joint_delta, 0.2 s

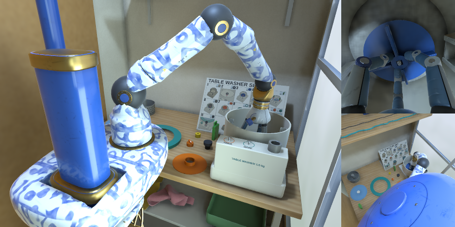R joints 69 45 25 95 -24 46 -78, 374 -386 107, 1 2 -100, 72 70 2, 30, tips 0 -20 146, 21 11 146, -23 13 146. Torso joints 588. Base. Camera -499 -418 569, 83 40 -39, 43 -90 0

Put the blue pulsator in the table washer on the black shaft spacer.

R498506497500498494501486t500513494i480491490m519491490 B500500500
